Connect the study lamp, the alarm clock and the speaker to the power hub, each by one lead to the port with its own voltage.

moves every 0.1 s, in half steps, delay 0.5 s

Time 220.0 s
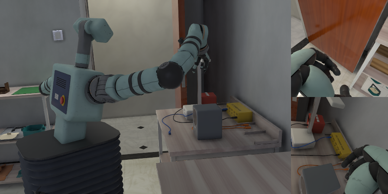C515 R556561570475596512573511567037t513505595i512573596m505537562e517546489 L441620699541570441444468424012t514478591i515443591m505463562e340594682

L566506447499534487500e579542507
L565506445498534485500
L564506443498534485500
L563506442498532485500
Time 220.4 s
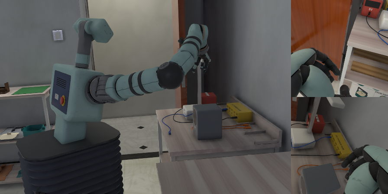C515 R556561570475596512573511567037t513505595i512573596m505537562e517547489 L457623689531569434423477441012t514478591i515443591m505463562e354602688

L562506440496532486500
L558504438495532487500e586530484
L558504433496528489500e584528478
L559504428497522490500e582522477
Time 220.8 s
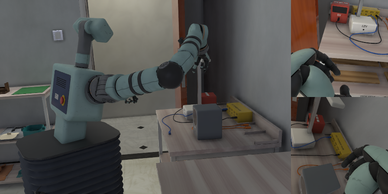C515 R555561570475596512573511567037t513505595i512573596m505537562e516546489 L472625677519566427408486463012t514478591i515443591m505463562e370611690

L560500420499512494500e575520474
L558500414e569518468
L558498410500500500500e567516465
L554496407e565514461
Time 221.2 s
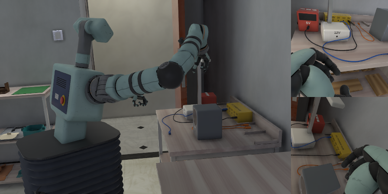C515 R556561570475596512573511567037t513505595i512573596m505537562e516546489 L485626663506563422401496488012t514478591i515443591m505463562e388617688

L552498407e562512456
L552498407e562510452
L552500407
L548506409
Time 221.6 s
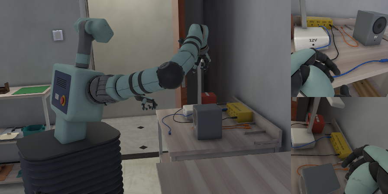C515 R556561570475596512573511567037t513505595i512573596m505537562e516546489 L499627646500562421400500500012t514478591i515443591m505463562e404622682

L541512415
L532518428
L519526449e518504468
L506530471e506502490
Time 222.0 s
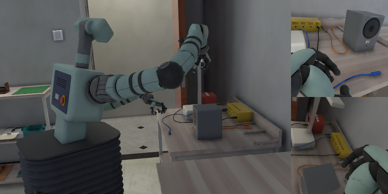C515 R556561570475596512573511567037t513505595i512573596m505537562e516546489 L511627625499562421400500500012t514478591i515443591m505463562e419624673

L498518489
L497504499
hold
hold
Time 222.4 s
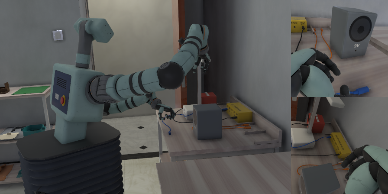C515 R556561569475596512573511567037t513505595i512573596m505537562e516546489 L521630606499562421400500500012t514478591i515443591m505463562e430625662

hold
hold
L497496502
L495496503
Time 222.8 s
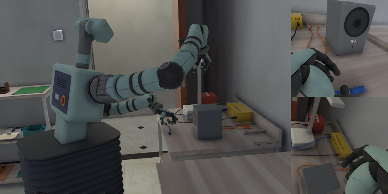C515 R556561570475596512573511567037t513505595i512573596m505537562e516546489 L522635602500562421400500500012t514478591i515443591m505463562e430625661

L495496503
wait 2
L498506485
L498516469e507498491
L497520464e512492500
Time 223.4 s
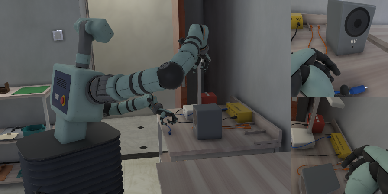C515 R556561570475596512573511567037t513505595i512573596m505537562e516546489 L522635603500562421400500499012t514478591i515443591m505463562e430625661

L497520467500502500500e513490502
L497522476e510494501
L497520488e505496501
L498516497e502500499
L497510499e500500496
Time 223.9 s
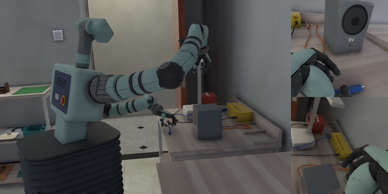C515 R556561570475596512573511567037t513505595i512573596m505537562e516546489 L522637599500561421400500500012t514478591i515443591m505463562e430626660

L497504499e501500497
hold
hold
Lt500497500i500503500
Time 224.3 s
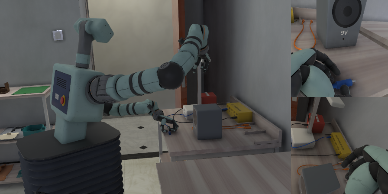C515 R556561570475596512573511567037t513505595i512573596m505537562e516546489 L522642594499561421400500500012t514478591i515443591m505463562e432624661

Lt500495500i500505500
L496500500
Lt500501500i500505500
Li501505500
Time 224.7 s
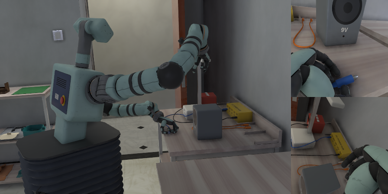C515 R556561569475596512573511567037t513505595i512573596m505537562e516546489 L522644594500561421400500500012t514478591i515443591m505463562e432624660

Li501505500
Li501505500
Li500505500
Li500505500
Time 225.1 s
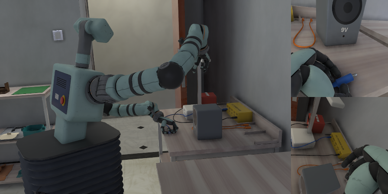C515 R556561570475596512573511567037t513505595i512573596m505537562e516546489 L522644594500562421400500500008t514475591i515446592m505463562e432624660

Lt500499500i500501500
Lt501494498i501504497m500500499
Lt501490496i502507495m500500497
Lt501489495i502509494
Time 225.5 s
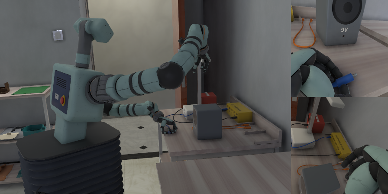C515 R556561570475596512573511567037t513505595i512573596m505537562e516546489 L522644594500562421400500501007t514477591i516452592m505463562e432624660

Li501509495
Lt501490496m500500497
hold
hold
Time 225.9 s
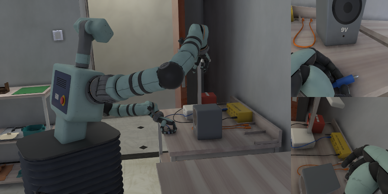C515 R556561570475596512573511567037t513505595i512573596m505537562e516546489 L522644594500562421400500500005t514477591i516455592m505463562e432624660

Li502510495m500500497
hold
hold
R496500505 Lt501489495i502510494m500500498
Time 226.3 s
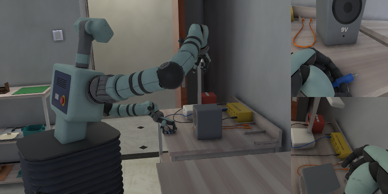C515 R556561570475596512573511567037t513505595i512573596m505537562e516546489 L522644594500562421400500500003t515474590i516455591m505462560e432624660

R491518524503502501500 L497492499t501488495i502511493m500500498
R485536546505504501500 L497484499m500500498
R480552565508506505500 L498474501t501489496i502510494m500500498
R478562576510508506500 L498464504499498498500t501493497i500507496m500500498
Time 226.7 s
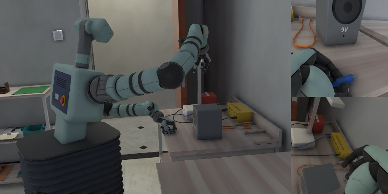C515 R556561570475596512573511567037t513505595i512573596m505537562e516546489 L522644594500562421400500500003t515474591i516455592m505462557e432624660

R480566579512508505500 L495456519501490497500t501494498i500506497
R484566579514508504500 L495448535503482498500
R494566580512508505500 L494442545505474497500t501493497i501507496
R506564580512508505500 L494440548507470496500t502492497i502508495
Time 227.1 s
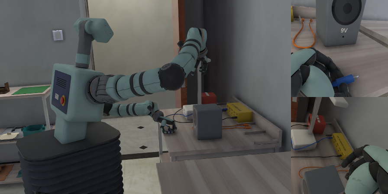C515 R554566575474596514574510566037t513505595i512573596m505537562e518548490 L522643594499562421400500500003t514474591i517456592m505462554e432624661

R519564579514510504500 L494440548507468496500t502491496i502509494
R530564578514510504500 L496438549507466496500t502490495i502510493
R539562574514510504500 L496438549508466498500t502489495i501511493
R546558573513510502500 L495440550510466497500t502488494i502512492
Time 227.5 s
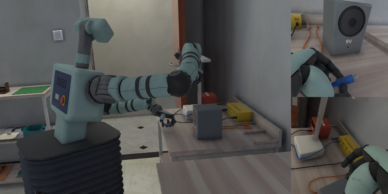C515 R551581592471593524578508563037t513505595i512573596m505537562e524557498 L522634598506563422400501493003t514474591i515455593m505462553e431623664

R548556574513510502500 L495440550510466497500t502488495
R548558574513510502500 L497442550508466498500
R540558576513510502500 L502446555509466499500
R531556579513510499500 L506452557509466499500
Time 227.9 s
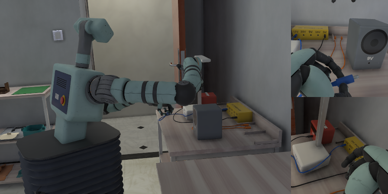C515 R555595610469589534581506558037t513505595i512573596m505537562e530569510 L522621609526566430405505469003t514474591i517455592m505462552e428624666

R510548576512510500500 L511464561510466501500
R490538569510508501500 L517476564510466501500
R481526553509506499500 L523488566510464501500
R482516536 L524496565508464502500
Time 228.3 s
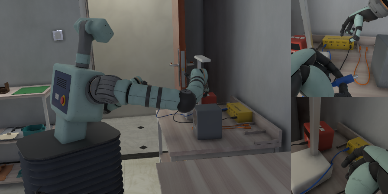C515 R565608627468584543584504554037t513505595i512573596m505537562e532581526 L522609621544569443416509446002t514474590i516455592m505462552e430623666

R488506519 L526500564508466502500
L527510561509466504500e518484499
L526532547509466504500e514486501
L523554531509466504500e511490503
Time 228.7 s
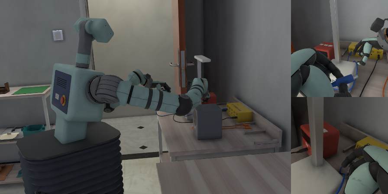C515 R568619644469580552587502549037t513505595i512573596m505537562e530589541 L525601635557572461433513427002t514474590i516455592m505462552e434620665

L517568518509466504500e511498487
L513570506508466505500e513506467
L512572500508466505500e517508455
L511574498508466505500e522506450
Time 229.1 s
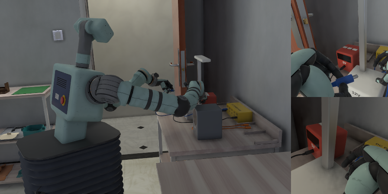C515 R566622649471579554588500548037t513505595i512573596m505537562e529591545 L531602650563575481454516413002t514474590i516455592m505462552e438618664

L510570497506466506500e523500449
L507564496504470507500
L505552497503478505500
L502538499504488502500
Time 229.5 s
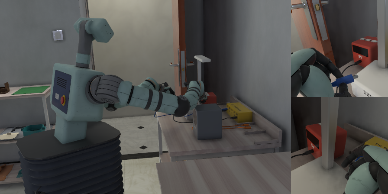C515 R566622649471579554588500548037t513505595i512573596m505537562e529591545 L536616656563578502477521405002t514474590i516455592m505462552e440618660

L500520500
L497504499500498500500t501490496i502510494
L497496499t501493498i502507496
Lt500494498
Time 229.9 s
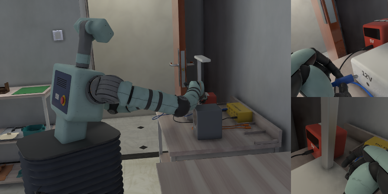C515 R566622649471579554588500548037t513505595i512573596m505537562e529591545 L539633656556580521500525403002t514474590i516455592m505462552e445618649

Lt501494498
Li498506496
R497496502
R495498503
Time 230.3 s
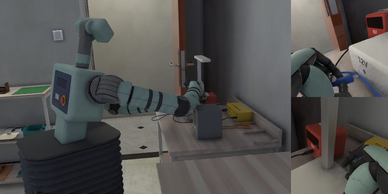C515 R566622649471579554588500548037t513505595i512573596m505537562e529591545 L539638656554580525506526404002t514474590i516455592m505462552e446618646

hold
hold
hold
R498514501 L500496500502498496500
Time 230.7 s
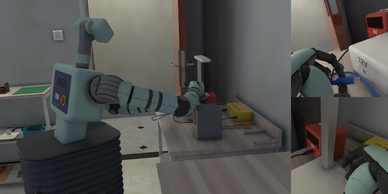C515 R566622649471579554588500548037t513505595i512573596m505537562e529591545 L539638656554580525506526404002t513474591i520456592m505462552e446618645

R498532501 L504496500507496491500e511486503
R498532501 L507498500508494490500
R498524501 L507496500507494491500e516484500
R497514499 L504496500
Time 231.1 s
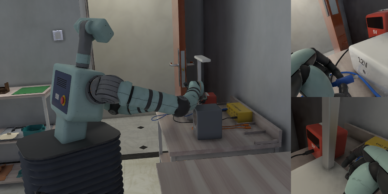C515 R566622649471579554588500548037t513505595i512573596m505537562e529591545 L539638656554580525506526404003t514474591i516455592m505462552e446618645

L504498502e512486505
Ri499500501 L504500502e511488503
Rt498500501 L505498501e509490499
R496512500t497500501 L505498501e509490499
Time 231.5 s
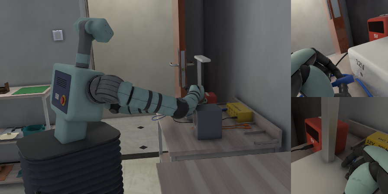C515 R566628650471578555588500548037t513505595i513573595m505537562e528594546 L541638656557576531511530405003t514474591i516455592m505462552e448616645

Ri498501501 L505498501e510488501
L504496502e508492502
Rt496500501 L501496502i502507496e505496501
R497512502 Lt502492496i502508495e504498500
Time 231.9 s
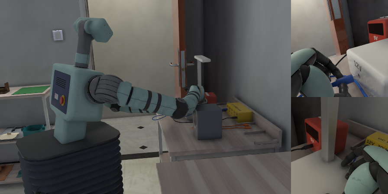C515 R567628649471578555588499548037t514505595i514573595m505537562e527594546 L542638656558575532512531406003t514474591i516455592m505462552e450614646

Ri497500501 Lt502491496i502509494
Rt495499501 Lt502490496i500510494
Lt502489495i499511493
L503498501501496497500t501491496i502510495
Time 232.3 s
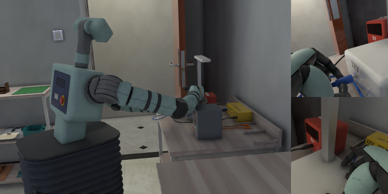C515 R566628649471578555588499548037t514505595i514574595m505537562e527594546 L543638656558575532512531406003t514474591i516455592m505462552e451612646

L505498501501492497500i502509496
Rt495499501 L507498500501490497500t502492497i502509495e520478486
L509498499499490498500t503490496i502510493
L510498501499494498500t503489495i503512492
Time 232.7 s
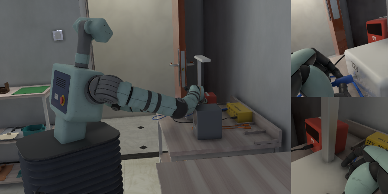C515 R566628649471578555588499548037t514505595i513573596m505537562e527594546 L543638656558575532512531406003t514474590i516455592m505462552e451612646

L511498503t504488495i503513492e516480495
Ri498500501 L511498503t504486494i503514491e514478501
L508500502t504485493i503515490e512482500
L503498501498502501500e504494507
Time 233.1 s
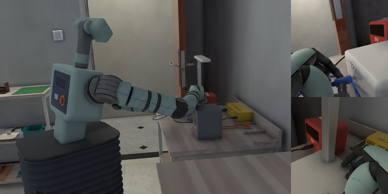C515 R566628649471578555588499548037t513506595i513574596m505537562e527594547 L544638656558573536518531407002t513473590i516455592m505462552e453610644

Rt495498500 L498498501499508503500t505485493e493508516
L497498502500510504500
hold
Ri499501501 L498498501
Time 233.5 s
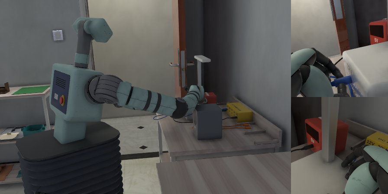C515 R566628649471578555588499548037t513506595i512574596m505537562e527594547 L545638656558573537520531407002t512473590i516455592m505462552e455607643

hold
Lt503486493i502513491
Lt503491496i502509495
Lt503493497i501508496
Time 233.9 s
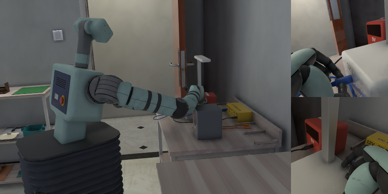C515 R566628649471578555588499548037t513505595i512573596m505537562e528594547 L545638656558574534515531406002t513473590i516456592m505462552e454608646

hold
Rt494499500i498502501 Lt502492497
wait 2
R496510500i499502501 L498500501t501496499i501504498
R497504499 L497500502t501500500i500501500
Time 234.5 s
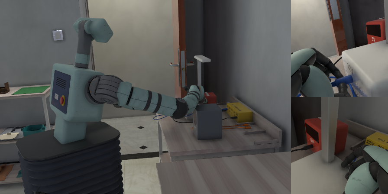C515 R566628649471578555588499547037t513505595i513573596m505537562e528594546 L545638656558574534515531406003t514474590i516455592m505462552e454608646

R497494499 Lt500501500i500499500
R497488499 Lt500502500i500499500
R496488500i500501500 Lt500503499i500498499
R496490500t501500500i501499499 Lt500503500i500497500
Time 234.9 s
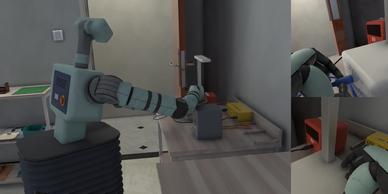C515 R566628649471578555588499547037t513505595i512573596m505537562e528594546 L545638656558574534515531406003t514474591i516455593m505462552e454608646

Rt504500500 Lt499508500i498488499m500501504
Rt505501500 Lm500502506
Lt500503500m500501507
Lt501498500m500500505
